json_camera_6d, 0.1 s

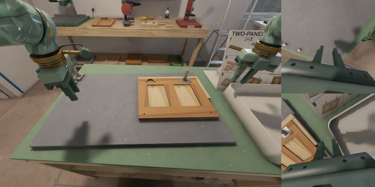R 426 -59 446, 0 69 73, 95 24 -22, 24. L -237 -1 368, 0 69 72, 25 70 -67, 31. Base. Head 0 47. Camera 417, 0 -69 -73
{"right": {"position": [0.426, -0.059, 0.446], "rotation": [0.325, -0.688, 0.649, 0.946, 0.236, -0.224], "gripper": 0.024}, "left": {"position": [-0.237, -0.001, 0.368], "rotation": [0.969, -0.179, 0.169, 0.246, 0.702, -0.668], "gripper": 0.031}, "base": [0.000, 0.000, 0.000], "head": [0.000, 0.813]}

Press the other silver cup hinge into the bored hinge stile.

{"right": {"position": [0.426, -0.060, 0.446], "rotation": [0.325, -0.688, 0.649, 0.946, 0.236, -0.224], "gripper": 0.024}, "left": {"position": [-0.237, -0.001, 0.368], "rotation": [0.969, -0.179, 0.169, 0.246, 0.702, -0.668], "gripper": 0.031}, "base": [0.001, 0.003, -0.019], "head": [0.001, 0.813]}
